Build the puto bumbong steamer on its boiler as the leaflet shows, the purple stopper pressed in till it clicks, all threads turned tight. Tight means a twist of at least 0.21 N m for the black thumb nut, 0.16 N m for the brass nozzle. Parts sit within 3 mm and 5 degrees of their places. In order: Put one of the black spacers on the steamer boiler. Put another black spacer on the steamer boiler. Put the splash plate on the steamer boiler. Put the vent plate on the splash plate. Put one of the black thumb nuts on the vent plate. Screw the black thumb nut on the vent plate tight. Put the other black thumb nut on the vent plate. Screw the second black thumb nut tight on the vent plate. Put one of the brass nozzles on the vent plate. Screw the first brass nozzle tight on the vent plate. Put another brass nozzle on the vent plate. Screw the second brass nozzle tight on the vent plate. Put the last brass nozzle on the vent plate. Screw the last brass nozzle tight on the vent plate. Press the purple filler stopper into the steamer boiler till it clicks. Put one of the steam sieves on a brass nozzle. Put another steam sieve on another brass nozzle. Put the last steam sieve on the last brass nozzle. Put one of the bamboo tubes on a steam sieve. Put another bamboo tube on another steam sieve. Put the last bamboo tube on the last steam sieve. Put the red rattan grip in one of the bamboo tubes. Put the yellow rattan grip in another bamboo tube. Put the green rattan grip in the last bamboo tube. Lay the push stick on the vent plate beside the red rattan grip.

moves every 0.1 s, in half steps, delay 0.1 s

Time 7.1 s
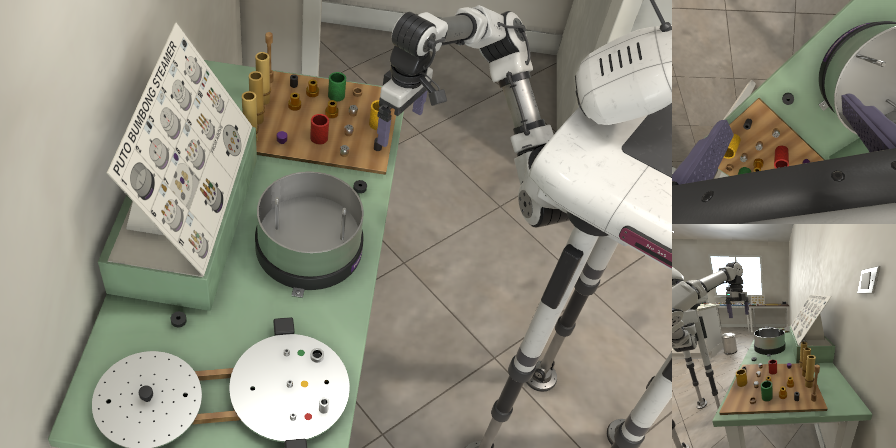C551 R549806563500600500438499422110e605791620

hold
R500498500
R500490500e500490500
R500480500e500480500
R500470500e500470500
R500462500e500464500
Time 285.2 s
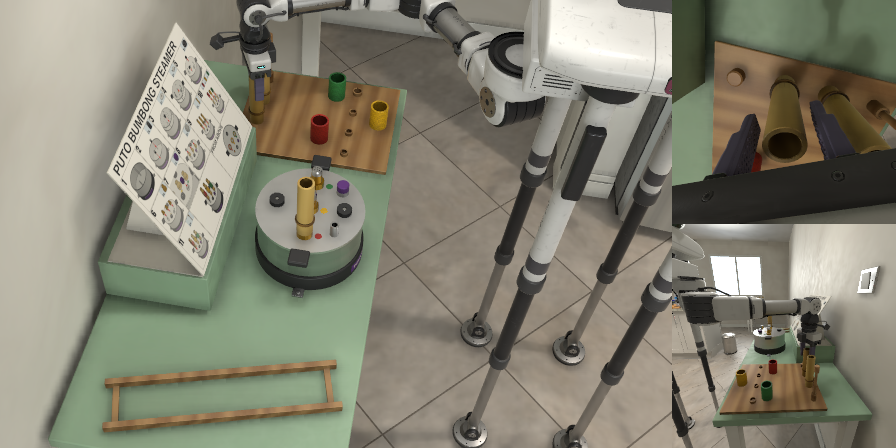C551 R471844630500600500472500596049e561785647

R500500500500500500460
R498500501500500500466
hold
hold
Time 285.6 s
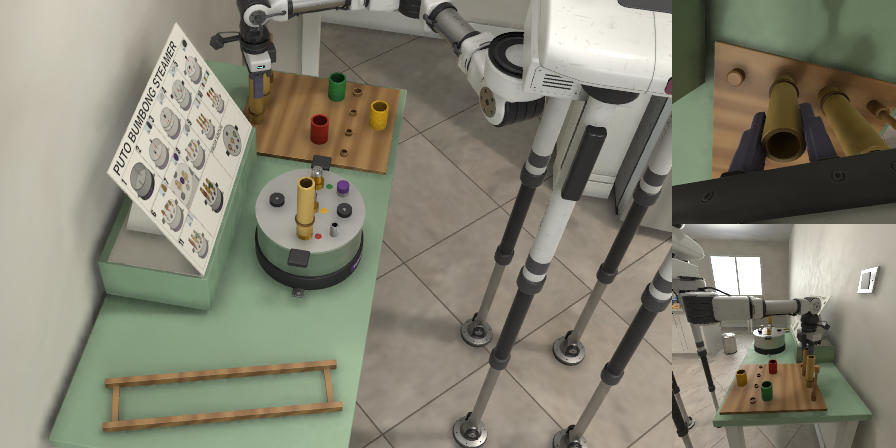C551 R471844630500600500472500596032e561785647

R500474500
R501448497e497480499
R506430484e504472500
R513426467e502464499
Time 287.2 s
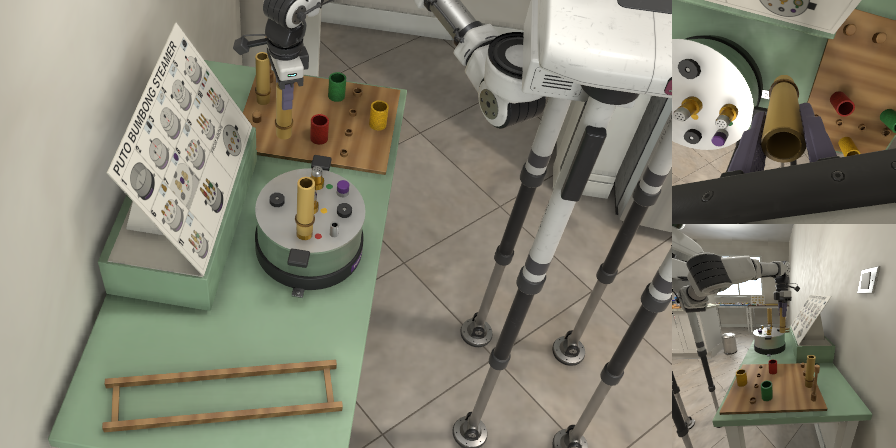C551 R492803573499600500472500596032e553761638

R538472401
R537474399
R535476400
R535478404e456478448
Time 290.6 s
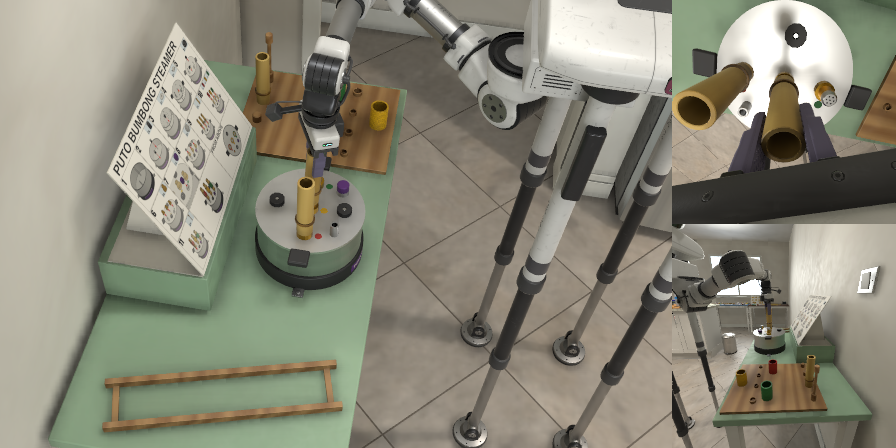C551 R506810536497600500472500596032e537756622

R496514500500500496519
R497508499
hold
hold
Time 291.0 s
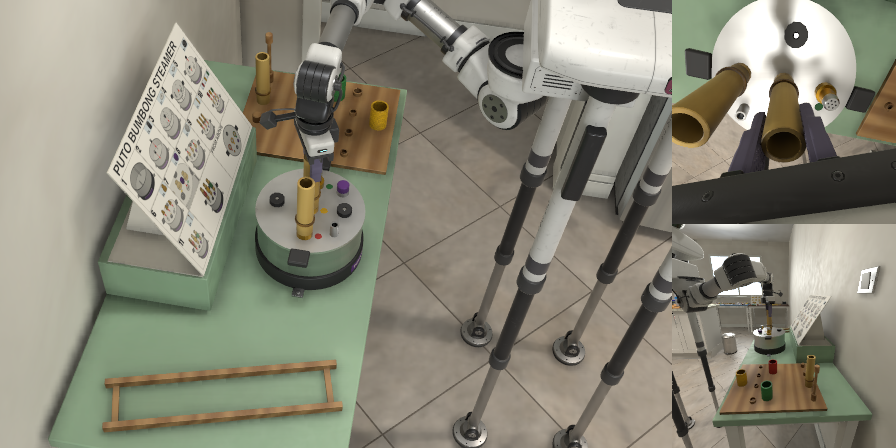C551 R505812536500600500472500596036e536757621

hold
hold
hold
hold
R500476500
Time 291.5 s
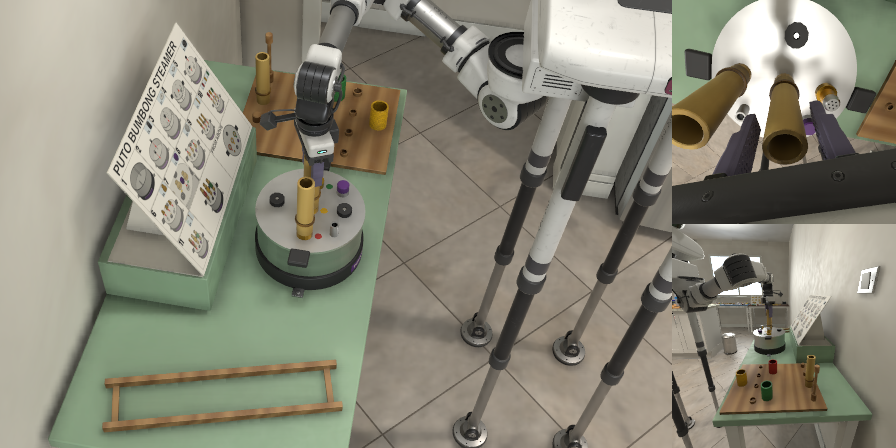C551 R505813536500600500472500596051e536757621

R501450502
R499434503
R498432505
R493450523
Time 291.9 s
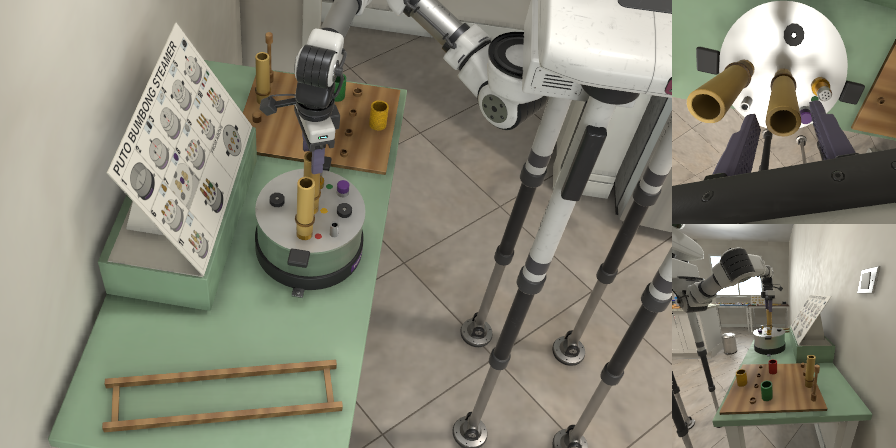C551 R505800537500600500471500596051e538751621

R487472548
R479492574
R473504590e538528553
R472514597
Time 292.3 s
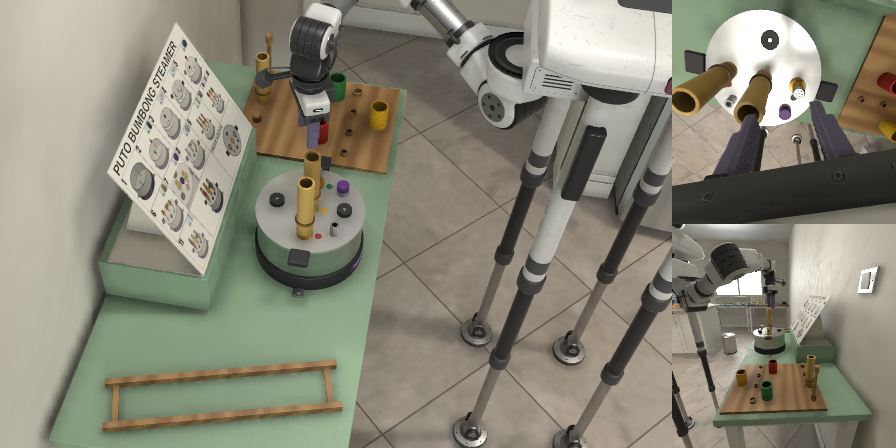C551 R501797551500600500472500596051e545754629

R471522599
R471526599
R471526599
R473526599
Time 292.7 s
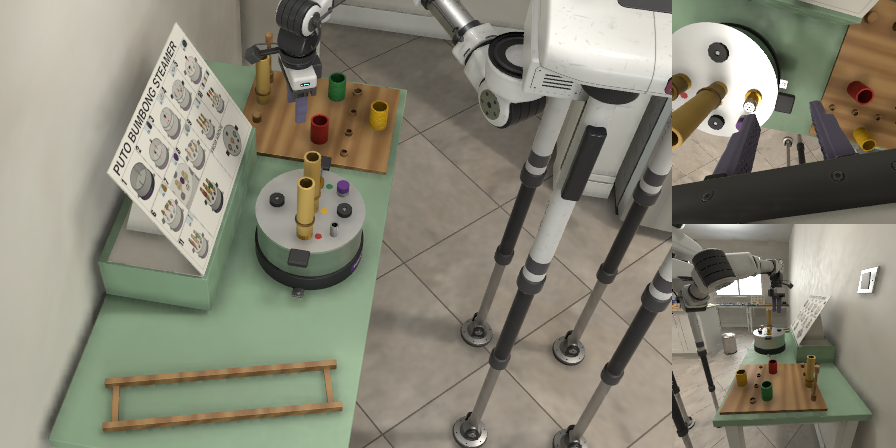C551 R495802573500600500471500596051e554760639

R473528599
R473528599
R473526599
R473526599
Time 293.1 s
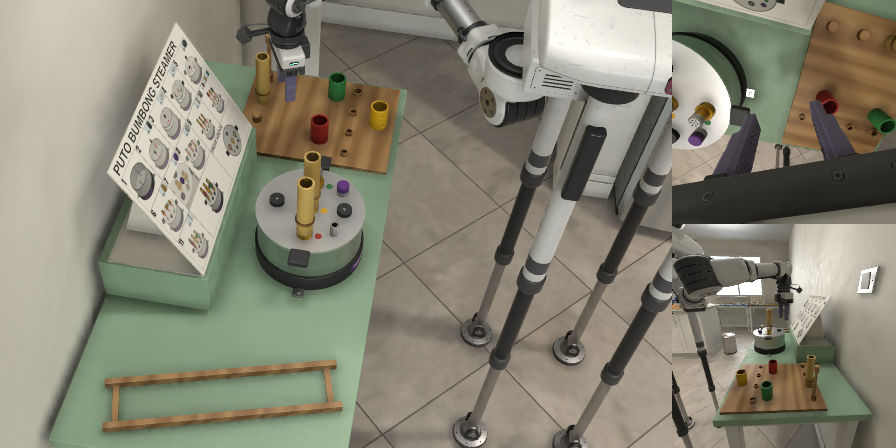C551 R489808594500600500472500596051e562766645

R471526598
R471528598
R472528597
R473528599
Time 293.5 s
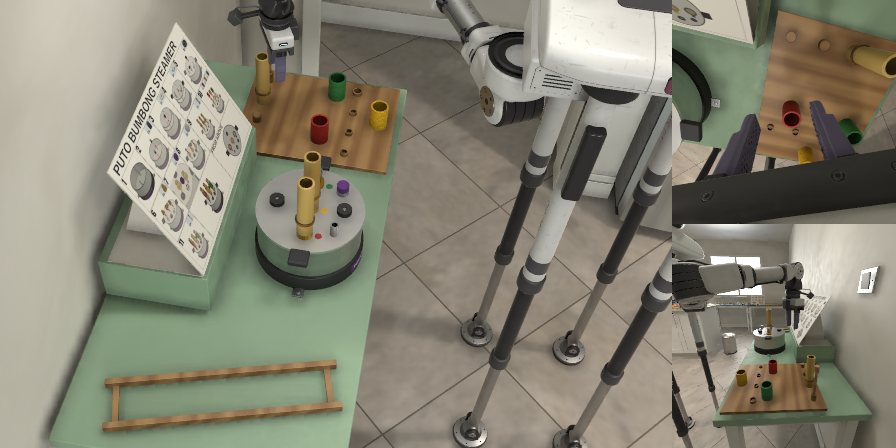C551 R483814615500600500472500596051e566770648

R471526599
R471526598500500500500
R472528595
R475530584
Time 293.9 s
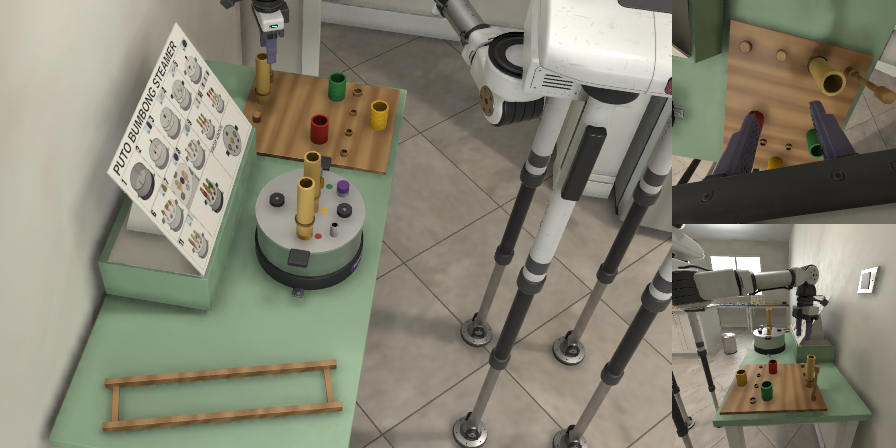C551 R477820637500600499472501596051e566774648

R480530567
R487530539
R494528516
R498516505
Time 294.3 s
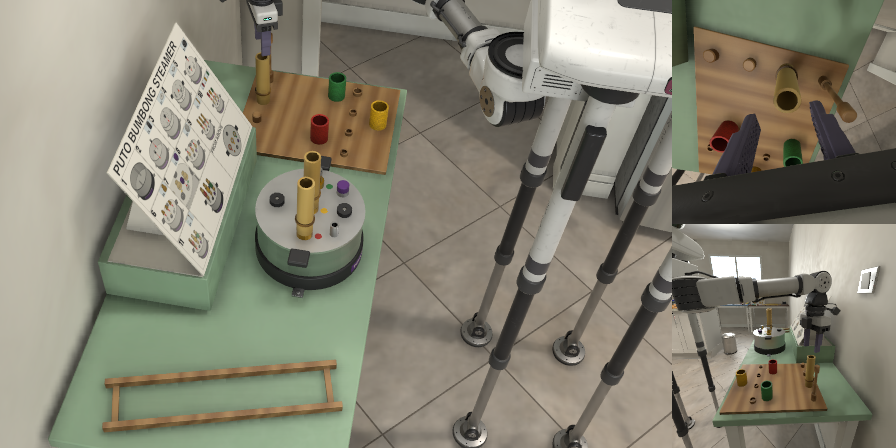C551 R475826647500600499472501596051e565777648

hold
hold
R499500498
hold
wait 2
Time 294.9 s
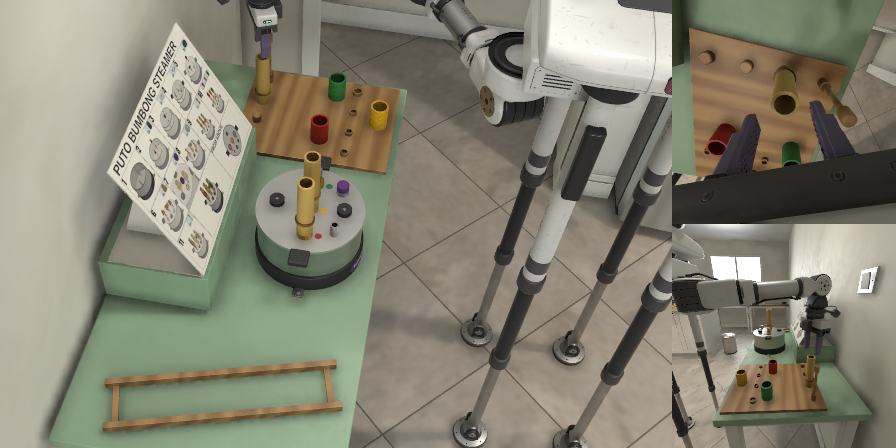C551 R474827647500600500472500596051e565777648

R500524500e501520502
R500548500
R501566502
R500566500
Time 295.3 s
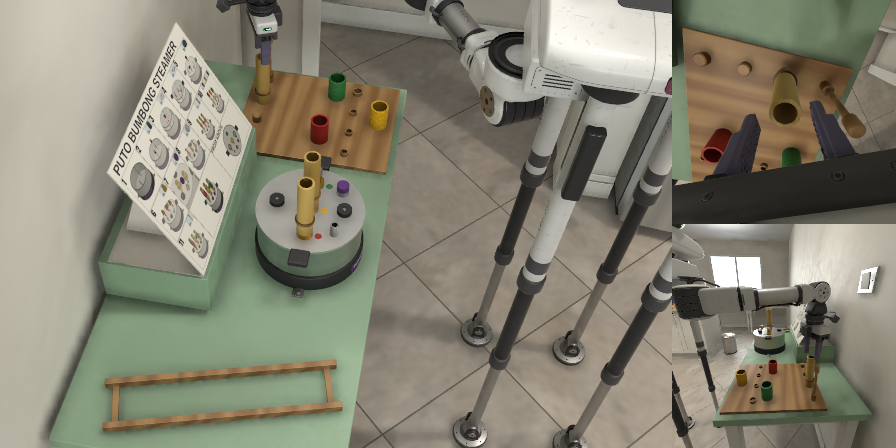C551 R474836647500600500472500596051e565782649

R500554500
R500536500
R500520500
R500506500
